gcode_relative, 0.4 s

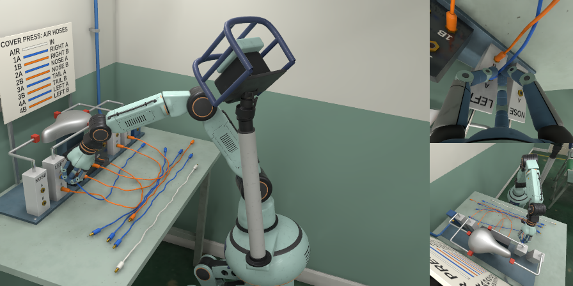R 599 244 111, 48 8 -87, -17 99 0, 3, tips 0 -16 145, 8 3 148, -3 4 147. Base. Camera -205 1296 919, 23 -87 -44, -95 -30 10

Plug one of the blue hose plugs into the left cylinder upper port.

G91 G1 X2.7 Y0.2 Z0.5 A0.0 B0.0 C0.0 S0.0
